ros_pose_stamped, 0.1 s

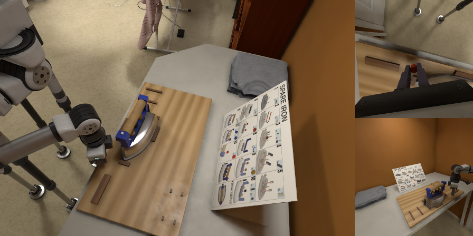R 500 -112 62, 1 0 -100, -48 88 0, 17. Base. Camera 786 -374 752, -10 59 -80, 96 27 7
pose: {position: {x: 0.4999, y: -0.1120, z: 0.0620}, orientation: {x: -0.245, y: 0.969, z: -0.001, w: 0.003}}
gripper: {position: 0.0168}
base: {forward: 0.0000, left: 0.0000, turn_left: 0.000}

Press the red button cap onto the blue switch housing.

pose: {position: {x: 0.5031, y: -0.1095, z: 0.1150}, orientation: {x: -0.194, y: 0.981, z: -0.002, w: 0.003}}
gripper: {position: 0.0081}
